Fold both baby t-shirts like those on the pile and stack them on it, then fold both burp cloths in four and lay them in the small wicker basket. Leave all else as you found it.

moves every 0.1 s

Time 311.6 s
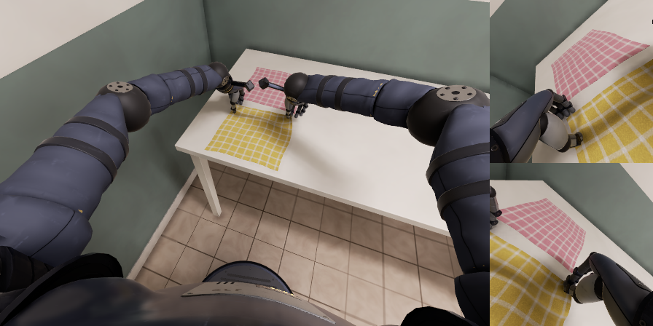C556 R544629395501600503537497593000t516540624i521547625m508549626r487547622l472549609e581554309 L494635414501600500463500407041t515481625i521426626m504426626r487425622l472423609e442565327 E508556

L500501499t500494500i500506500m500506500r500506499l500505500
L499501497
L499501497t500494500i500507500m500506500r500506500l500505500
L499501498t500495500i500507500m500506500r500505500l500505500
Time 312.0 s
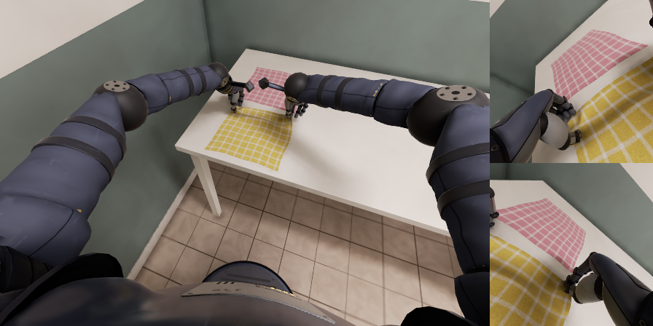C556 R544629395501600503537497593000t516540624i521547625m508549626r487547622l472549609e581554309 L494635413501600500463500407029t514476625i521433626m504432626r487432622l472429609e441564327 E508556

L498501498t501495500i500507500m500506500r500505500l500505500
L498501497t501495500i500507500m500506500r500505500l500505500
L498502497t500494500i500507500m500506500r500505500l501505500
L499502497t500494500i500507500m500506500r500505500l501505500
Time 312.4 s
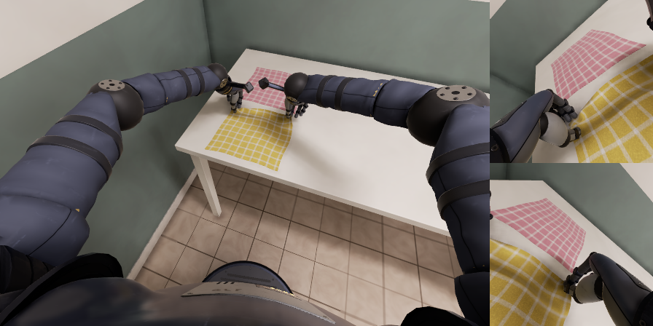C556 R544629395501600503537497593000t516540624i521547625m508549626r487547622l472549609e581554309 L493635412501600500463500407015t515470625i521441626m504440626r487438622l472435609e439564327 E508556

L499502497t500494499i500508499m500506499r500505500l500505500
L498502498t500494499i500508499m500506499r500505500l500505500
L498502498t501494500i500507499m500506500r500505500l500505500
L498501497i500506499m500505500r500505500l500505500
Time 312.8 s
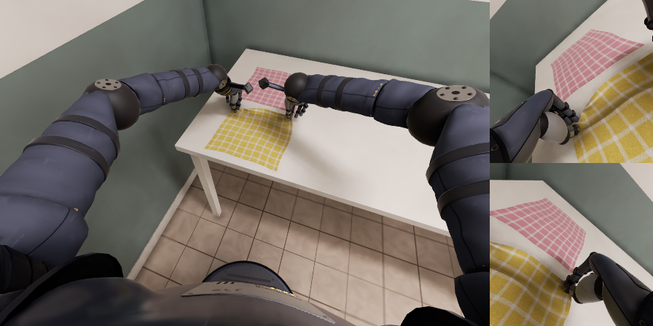C556 R544629395501600503537497593000t516540624i521547625m508549626r487547622l472549609e581554309 L493635411501600500463500407003t515465625i521448626m504447626r487445622l472442609e438563327 E508556

L498501497t500495500i500505499m500505500r500505500l500505500
L498502497t500493499m501506499r500505500l500505500
L499502497t500492499r500506500l500505500
L499502497t500491497i500506498m501503498l500505500
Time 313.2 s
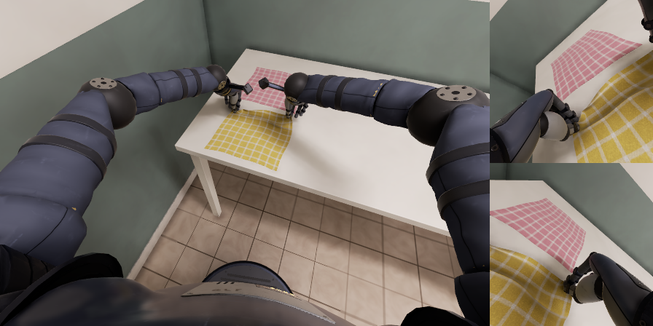C556 R544629395501600503537497593000t516541624i521547625m508549626r487547622l472549609e581554309 L492635410501600500463501407000t515463626i521449626m504451626r487451622l472448609e436562327 E508556

Lt502478492i499513495m500506497
Lt503467484i497520491m501510495
Lt504463482i496521490m501511495
hold
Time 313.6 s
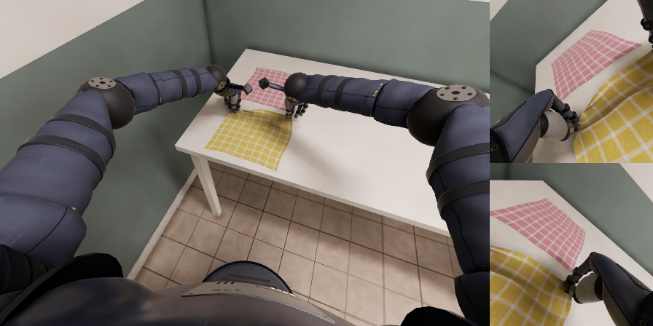C556 R544629395501600503537497593000t516541624i521547625m508549626r487547622l472549609e581554309 L492635410501600500463501407000t516462625i523450626m507452626r487453622l472451609e436562327 E508556

hold
Lt503463481
R500500500
R500497499 L499499499
R500494499 L498495499
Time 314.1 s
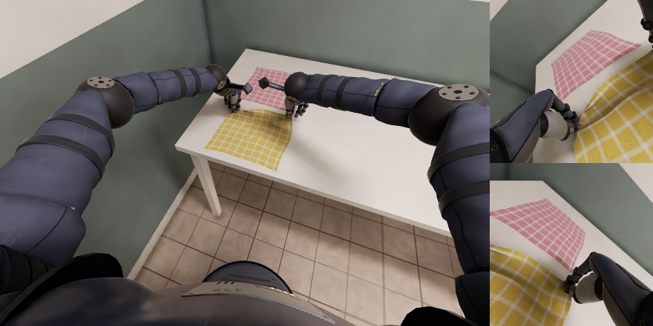C556 R544628394501600503537497593000t516541624i521547625m508549626r487547622l472549609e582554309 L492634409501600500463500407000t516462625i523450626m508452626r487453622l472451609e435562327 E508556

R499491498 L498490500501500500500e495490500
R499489496 L499485499502500500500
R498488494 L498483497502500499500
R498488493 L497482497503500499500
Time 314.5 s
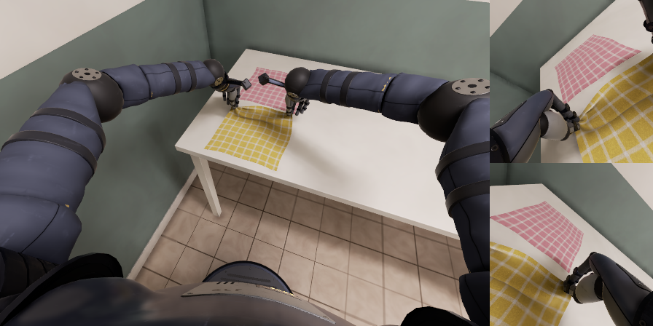C556 R543624392501600503537497593000t516540624i521547625m508549626r487547622l472549609e583551309 L491628409501600503463503407000t516462625i523450626m508452626r487453622l472451609e432558327 E508556

R498487492501500500500 L497482496503500499500
R497487491502500499500 L496482494503500499500
R497489489503500499500 L496482492503500499500
R496490489503499499500 L495483491503500498500m497510494
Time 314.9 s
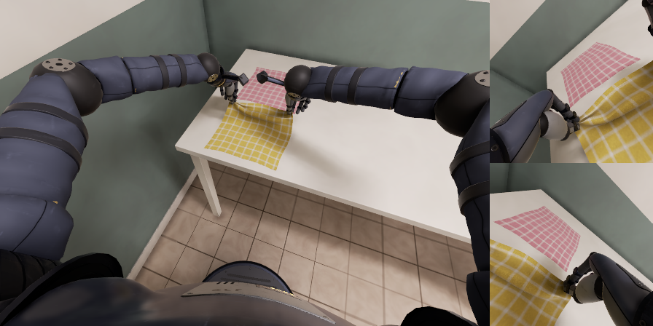C556 R542618388502600507537493593000t516540624i521547625m508549626r487547622l472549609e587547308 L490620406503600508464508407000t516462625i523450626m508452626r487453622l472451609e425553325 E508556

R497491490504500498500 L495486490503500498500
R497492490504500498500 L495488491503500499500e485490496
R497494492503500499500 L496490492503500499500e488492496
R498496494502500499500e501494499 L497493494e491495496
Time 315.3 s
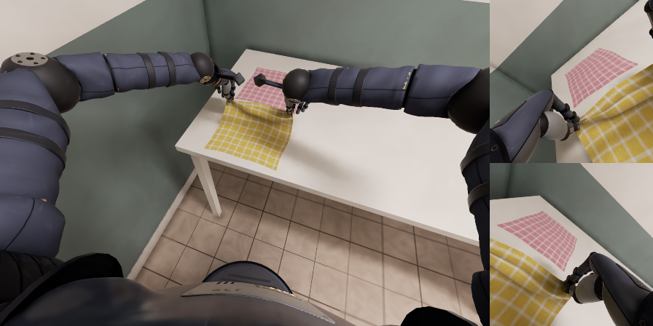C556 R541615385505599512537487592000t516540624i521547625m508549626r487547622l472549609e589544307 L488615403505599513464514408000t516462625i523450626m508452626r487453622l472451609e418549323 E508556

R499499496 L498497497
L500499499500501500500
hold
L500500500500500500500
hold
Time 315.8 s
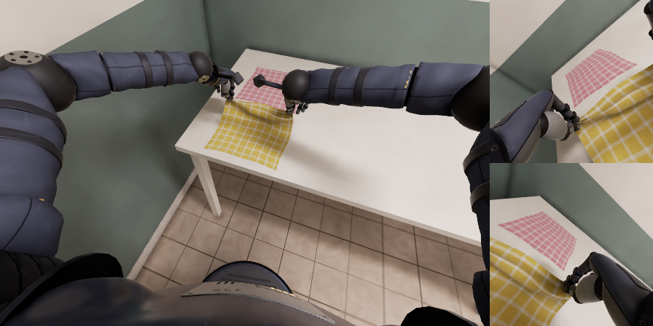C556 R541615384505599513537487592000t516540624i521547625m508549626r487547622l472549609e589543306 L487615402505599513463514408000t516462625i523450626m508452626r487453622l472451609e417549323 E508556

R500499499 L500499499
R498496496501500500500 L499498496501500500500
R497493492502500499500 L497497493
R496491489502500499500 L496495490502500499500
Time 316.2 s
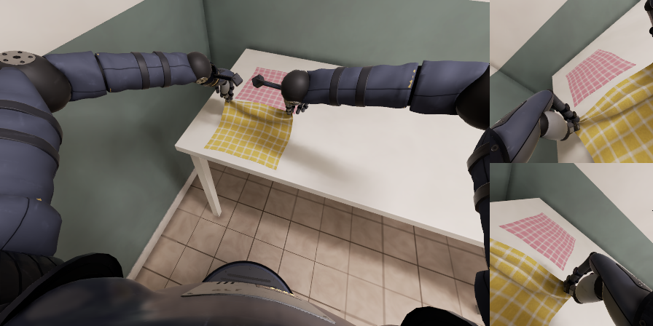C556 R540613382506599514536485592000t516540624i521547625m508549626r487547622l472549609e589542306 L487614400506599514463515408000t516462625i523450625m508452626r487453622l472451609e415548322 E508556

R494491487502500499500 L495495487502500499500
R493491484502500499500 L494496485502500499500
R492491482502500499500 L494496484503500499500
R492493481503500499500 L493497482504500499500
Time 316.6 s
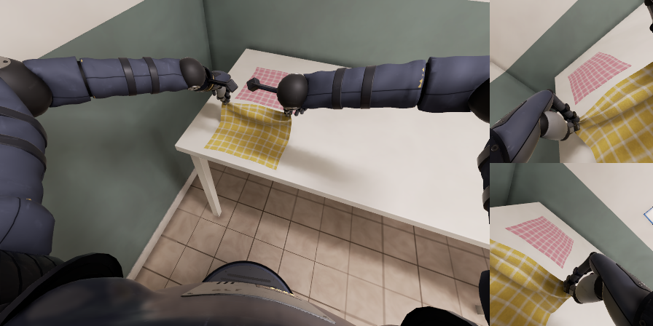C556 R537609375507598518536481591000t516540624i521547625m508549626r487547622l472549609e591538305 L484612393507598519464520409000t516462625i523450625m508452626r487453622l472451609e408548319 E508556

R492496479504500498500 L493498481503500498500
R491500477504500498500 L492501480503500498500e481504489
R490503476504500498500 L491504479504500499500e482504489
R490508475503500498500 L491507478504500499500
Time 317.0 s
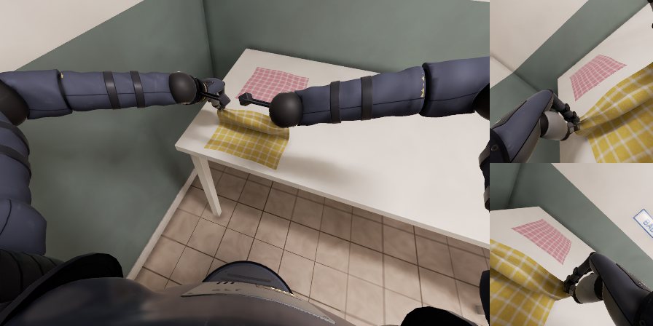C556 R533609365510597524536474590000t516540624i521547625m508549626r487547622l472549609e590537305 L481612385509596525464526410000t516462625i523451625m508452626r487453622l472451609e400550314 E508556

R490512475503500498500 L492509478504500498500
R490514476504500498500 L492511479504500498500
R491515478504500499500 L492512481503500499500
R492516480504500499500 L493512483503500499500
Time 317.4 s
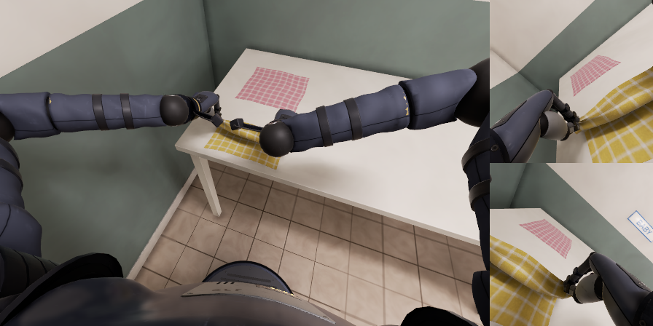C556 R529615354512595530535468588000t516540624i521547625m508549626r487547622l472549609e587541307 L477617376512595530465532412000t516462625i523451625m508452626r487453622l472451609e393555308 E508556

R493516483503500498500 L495512485503500498500
R494516485502500498500 L495513487503500499500
R495516487503500499500 L495514489503500499500
R495515489 L496513490502500499500
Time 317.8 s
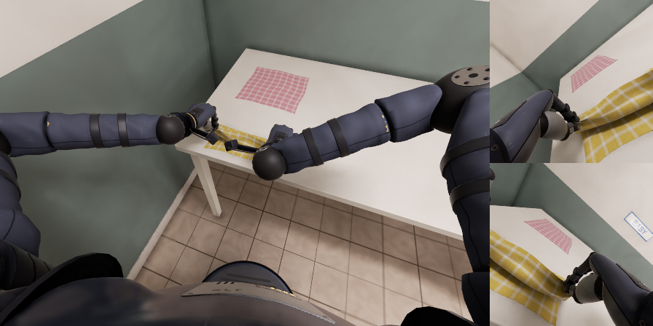C556 R526622348513593534534463586000t516540624i521547625m508549626r487547622l472549609e582546309 L475623370514593534466537413000t516462625i523451625m508452626r487453622l472451609e389561304 E508556

R496514491502500499500 L497512492502500499500e497506495
R497512492 L498511494
R498510494 L498509495501500500500
hold
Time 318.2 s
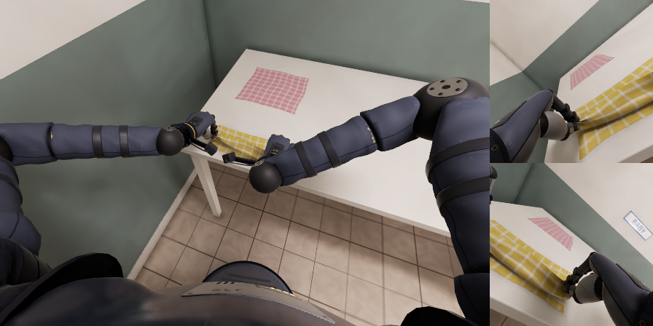C556 R525628345514592536534462586000t516540624i521547625m508549626r487547622l472549609e579551310 L474627368514592536466539414000t516462625i523451625m508452626r487453622l472451609e388564302 E508556

R500501499501500500500
L500500500
hold
R500499501 L500500500
R500496503499500500500 L501497502
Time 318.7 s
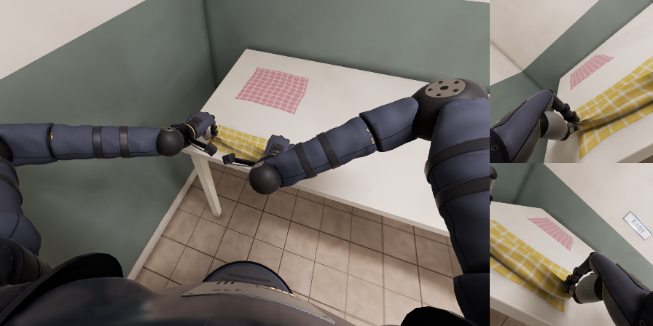C556 R525627345514592536534461586000t516540624i521547625m508549626r487547622l472549609e579552310 L474627368514592536466539414000t516462625i523451625m508452626r487453622l472451609e388565302 E508556

R501493505 L501494505499500500500
R502490506499500500500 L502491506
R503489507498500501500 L502490507498500501500
R503488509498500501500 L503489508498500501500
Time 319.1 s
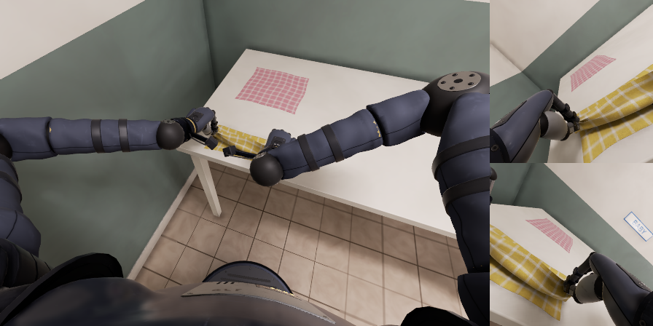C556 R526624348513593534534463586000t516540624i521547625m508549626r487547622l472549609e581548310 L475624370514593534466537413000t516462625i523451625m508452626r487453622l472451609e389562303 E508556

R504485510498500501500 L504487509498500501500
R504484511498500501500 L504486510498500501500
R505483511498500500500 L504485510498500501500
R505482512498500501500 L504483510498500501500
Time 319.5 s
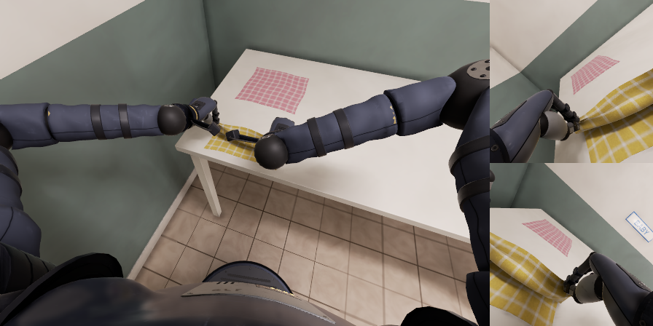C556 R527617353513594531535466588000t516540624i521547625m508549626r487547622l472549609e584543308 L476618375512594531466534412000t516462625i523451625m508452626r487453622l472451609e391558306 E508556

R505481513498500501500 L505482510497500501500e507484508
R506480513498500501500 L506482511e507482508
R507479514498500501500 L507481511498500501500e508485508
R510479515498500501500 L509480511498500501500e510487509
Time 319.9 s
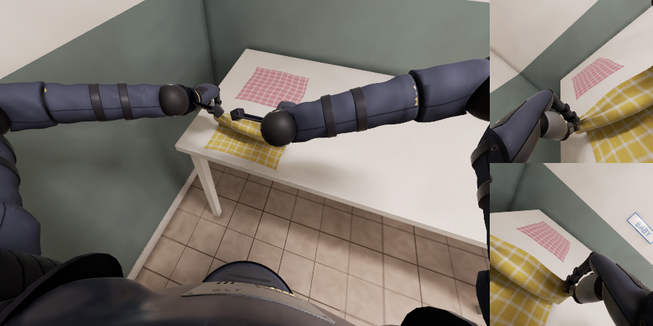C556 R530608359511595528535470589000t516540624i521547625m508549626r487547622l472549609e588537306 L479610379511595528465530411000t516462625i523451625m508452626r487453622l472451609e394551310 E508556

R511478515498499501500 L511479512498499501500
R513479516498499501500 L513480512498499501500
R514479516498499501500 L513480511498499501500
R515478515498498500500 L513479510498498501500
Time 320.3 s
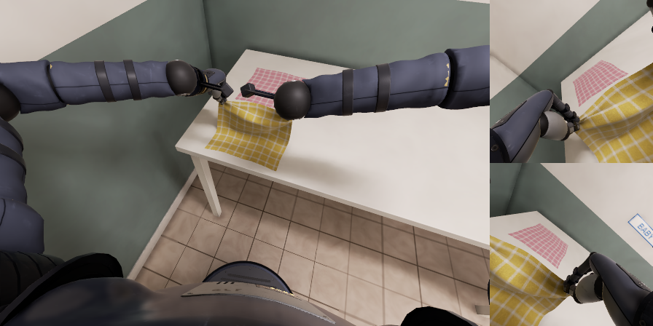C556 R536599366509596525535473590000t516540624i521547625m508549626r487547622l472549609e593532303 L484602384510596525466527410000t516462625i523451625m508452626r487453622l472451609e400546314 E508556

R515478514499498500500 L513479509498498501500
R514478513499498501500 L513478506499498500500
R513478511499498501500 L512478504500497500500e512485505
R512478508500498500500 L510479502500497500500
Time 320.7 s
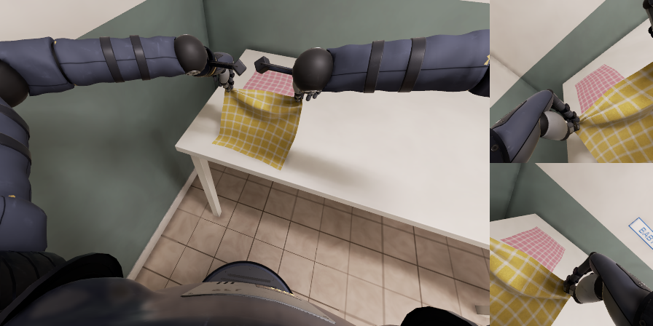C556 R542589371508597523532475592000t516541624i521547625m508549626r487547622l472549609e599527298 L489592388508597523469525408000t516462625i522451625m508452626r487453622l472451609e406540317 E508556

R511478506500497500500 L508479500500497500500
R509477505500496500500 L506480498500497500500
R508479504500496500500 L506481497500496500500
R507479504500496500500 L505481497500495500500
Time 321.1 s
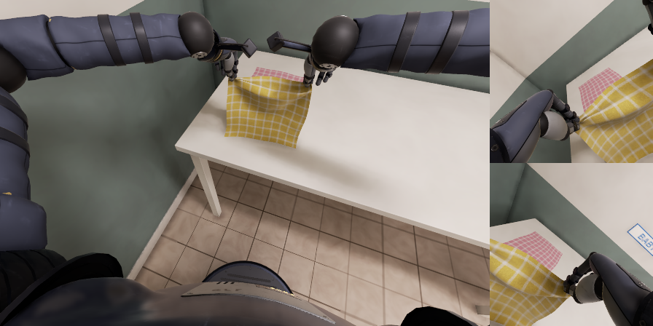C556 R546579374507597524527476593000t516541624i521547625m508549626r487547622l472549609e603523294 L493583387507597524474525407000t516462625i522451625m508452626r487453622l472451609e409535318 E508556

R507480503500496500500 L505482496500495501500
R505481502500495500500 L504483495500496501500
R505483501500495500500 L503485495500496500500
R504485501500495500500 L502487495499496500500
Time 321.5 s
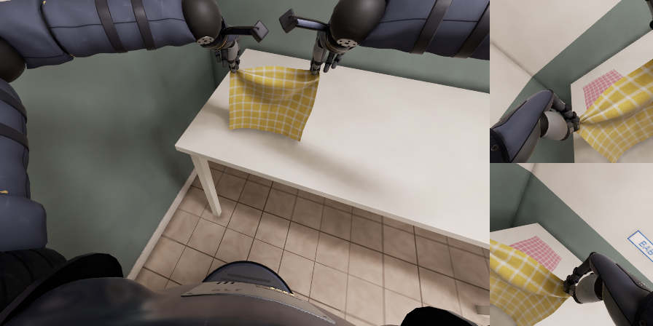C556 R548571375505597524520476595000t516541624i521547625m508549626r487547622l472549609e606521291 L494575385505597524481525405000t516461625i522451625m508452626r487453622l472451609e412532319 E508556

R504486501500495500500 L502488495500496500500e504489499
R503488500500496500500 L502489495500496500500
R502490500500497500500 L501492496500497500500
R501494500 L500496498
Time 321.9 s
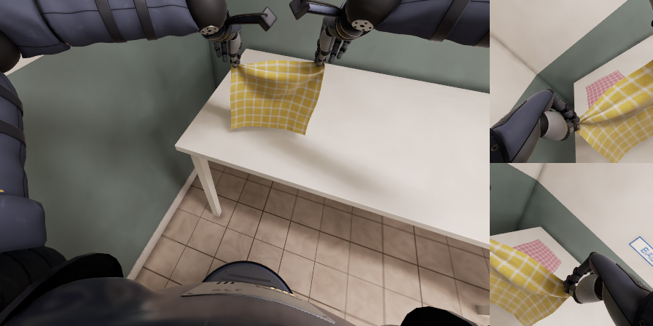C556 R550565375503597524514476596000t516541624i521547625m508549626r487547622l472549609e608520289 L495571383504597524486524404000t516461625i522451625m508452626r487453622l472451609e413528318 E508556

hold
hold
hold
hold
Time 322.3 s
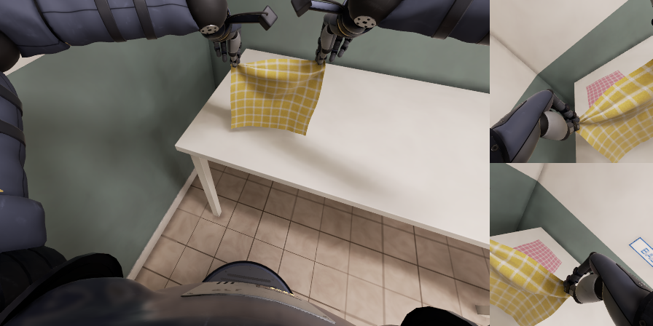C556 R550565375503597524514476596000t515541624i521547625m508549626r487547622l472549609e608519288 L495571383504597524486524404000t516461625i523451625m508452626r487453622l472451609e414528318 E508556

hold
L500499500
hold
hold
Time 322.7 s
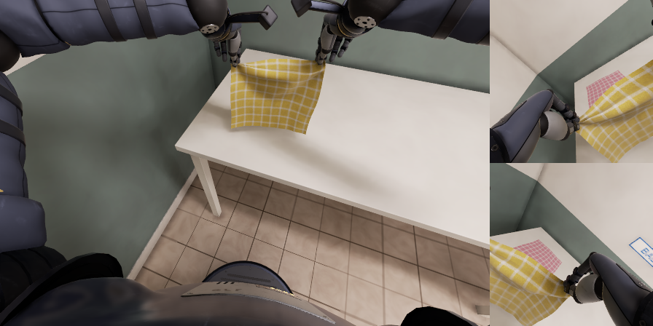C556 R550565375503597524514476596000t515541624i521547625m508549626r487547622l472549609e608519288 L495570383504597524486524404000t516461625i522451625m508452626r487453622l472451609e414528318 E508556

hold
hold
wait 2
B500500497
B500500489
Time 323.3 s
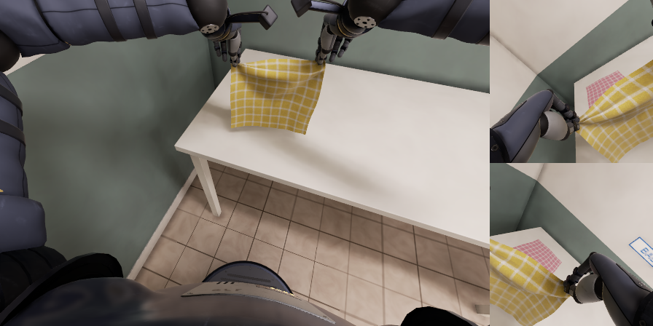C556 R550565375503597524514476596000t515541624i521547625m508549626r487547622l472549609e608519289 L495570383504597524486524404000t516461625i523451625m508452626r487453622l472451609e413528318 E508556

B500500479
R502500499 L502500499 B500500469
B500500459
R502499499 L502500500 B500500450
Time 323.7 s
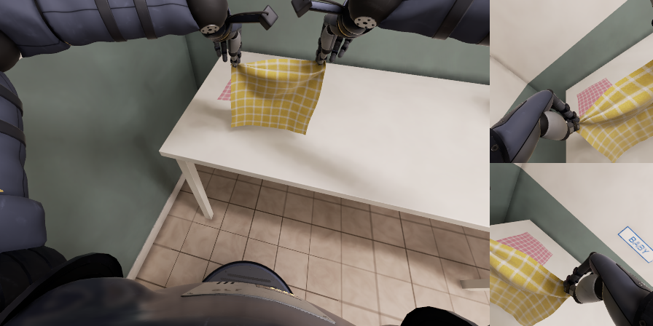C556 R550565375504597524514476596000t515541624i521547625m508549626r487547622l472549609e607519290 L495570383504597524486524404000t516461625i522451625m508452626r487453622l472451609e412528317 E508556

B500500443
R501500499 B500500437
R501500499 L501500499 B500500432
Lt503466482m497510494 B500500428
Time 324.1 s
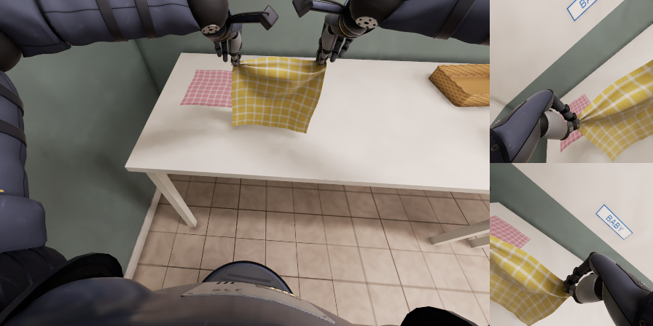C556 R550565375503597524514476596000t515541624i521547625m508549626r487547622l472549609e607519291 L495571383504597524486524404000t516459624i522455624m508451626r487453622l472451609e411528316 E508556

L501499499 B500500424
B500500422
B500500421
B500500422
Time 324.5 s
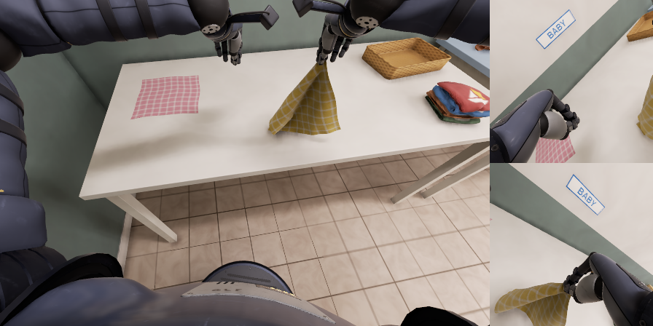C556 R550565375503597524514476596000t516541624i521547625m508549626r487547622l472549609e606519291 L495570383504597524486524404000t515457624i522453625m508452626r487453622l472451609e411528316 E508556

Lt501494498i498503499m497501499r500498500 B500500424
Lt501494498i498501499m497500499r500496500l500496500 B500500427
Lt501496499i499501500m497500499 B500500432
Lt502489496i499505498m499502498 B500500437
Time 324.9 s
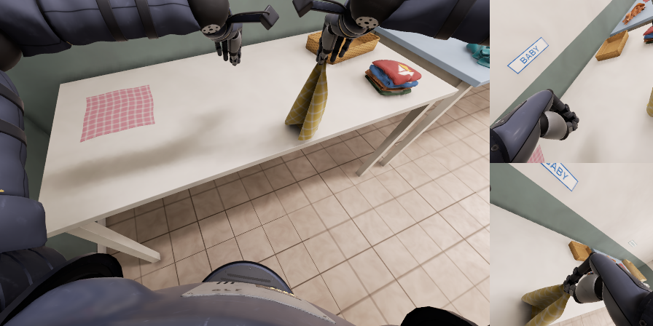C556 R550565375503597524514476596000t516541624i521547625m508549626r487547622l472549609e607519291 L495570383504597524486524404000t513458624i521451625m504451625r487449622l472447609e411528316 E508556

Lt503486495i499506497m500503498l500499500 B500500444
Lt503489495i499506497m500502498 B500500452
L499500500t502494497i500504498m500501499 B500500461
Lt502500500i501501500m500500499 B500500470
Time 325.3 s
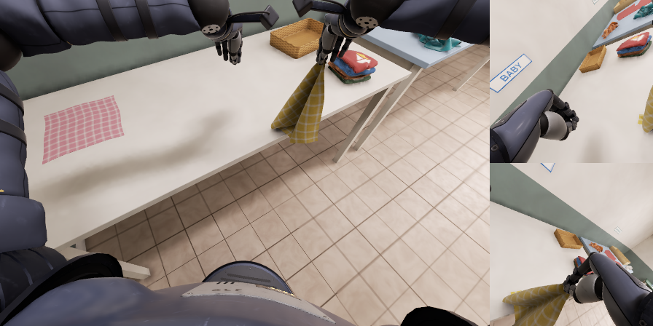C556 R550565375503597524514476596000t516541624i521547625m508549626r487547622l472549609e608519289 L495570383503597524486524404000t513456623i521450625m504450625r487449622l472447609e413528318 E508556

R498500501 L498500500t501500500m500500501 B500500479
Lm500500501 B500500489
R498499500 L498500500t501499499m500501500 B503500497
B510500499
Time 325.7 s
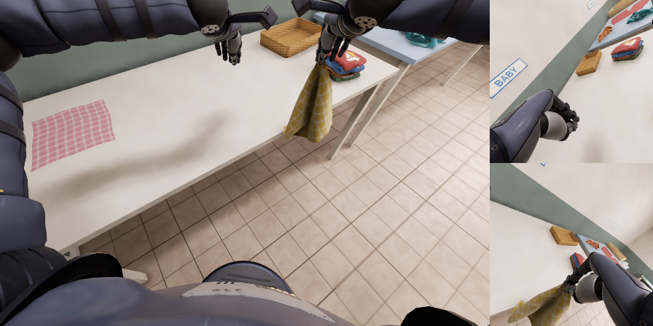C556 R550565375503597524514476596000t516541624i521547625m508549626r487547622l472549609e608520288 L495570383504597524486525404000t514458623i522450626m504450626r487449622l472447609e414528318 E508556

R499500501 B520500499
B531500497
B540500496
B548500495
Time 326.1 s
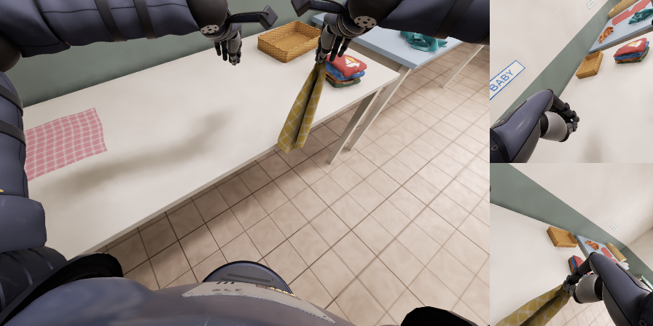C556 R550565375503597524514476596000t516541624i521547625m508549626r487547622l472549609e608519286 L495570383504597524486525404000t514458623i522450626m504450625r487449622l472447609e413528316 E508556

B555500494
B560500493
B563500493
B564499493
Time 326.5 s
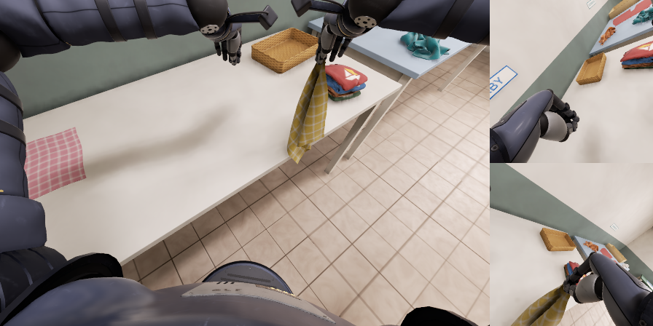C556 R550565375503597524514476596000t516541624i521547625m508549626r487547622l472549609e607519285 L495570383504597524486524404000t514458623i522450626m504450625r487449622l472447609e413528315 E508556

B564499493
B561500495
B557500496
B551500494
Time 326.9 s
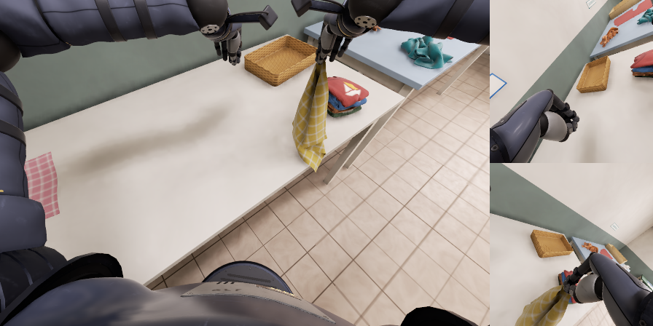C556 R550565375503597524514476596000t516541624i521547625m508549626r487547622l472549609e608519285 L495571383504597524486524404000t514458623i522450626m504450625r487449622l472447609e413528315 E508556

B543500494
B534500496
B524500497
B514500499
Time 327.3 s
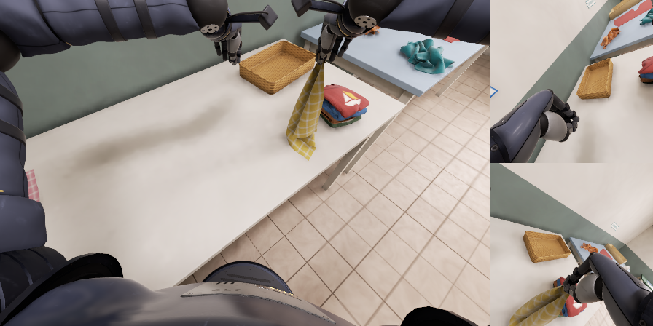C556 R550565375503597524514476596000t516541624i521547625m508549626r487547622l472549609e608519287 L495571383504597524486524404000t514458623i522450626m504450625r487449622l472447609e413528317 E508556

hold
hold
hold
hold
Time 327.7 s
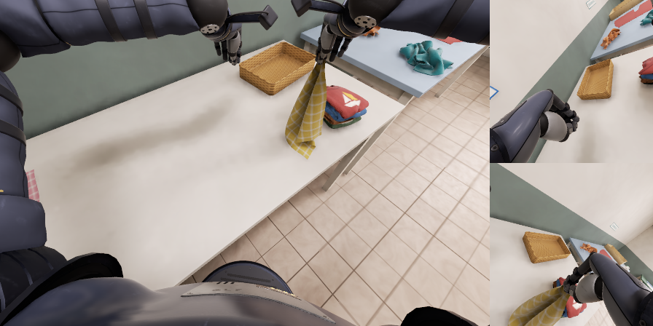C556 R550565375503597524514476596000t516541624i521547625m508549626r487547622l472549609e608519289 L495570383504597524486525404000t514458623i522450626m504450625r487449622l472447609e414528319 E508556

hold
hold
hold
hold
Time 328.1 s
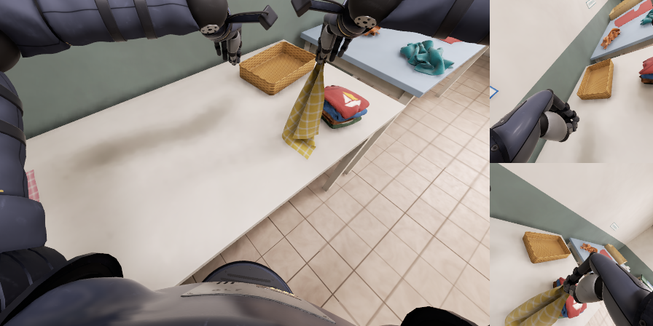C556 R550565375503597524514476596000t516541624i521547625m508549626r487547622l472549609e608519288 L495570383504597524486524404000t514458623i522450626m504450625r487449622l472447609e414528318 E508556

hold
hold
hold
hold
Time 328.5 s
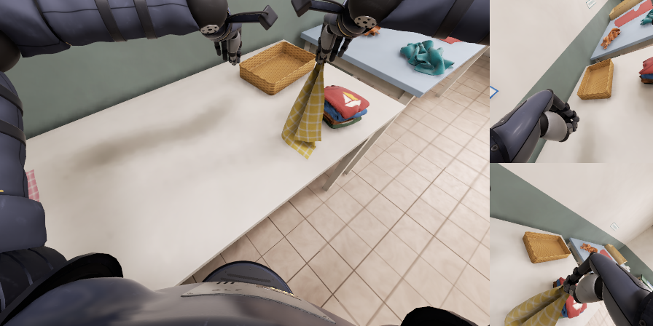C556 R550565375503597524514476596000t516541624i521547625m508549626r487547622l472549609e608519288 L495570383504597524486524404000t514458623i522450626m504450625r487449622l472447609e414528318 E508556

hold
hold
Li499501499
hold
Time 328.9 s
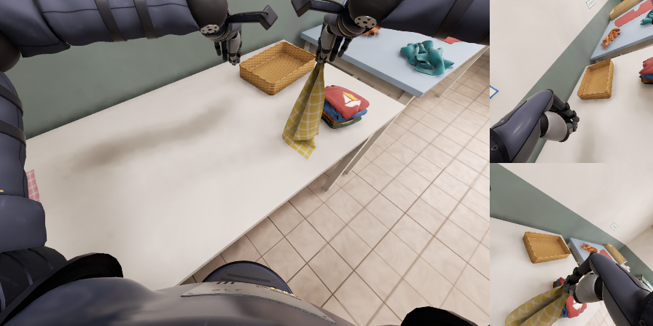C556 R550565375503597524514476596000t516541624i521547625m508549626r487547622l472549609e608519288 L495570383504597524486524404000t514458623i522450625m504450625r487449622l472447609e414528318 E508556

Lt501498500
hold
hold
hold
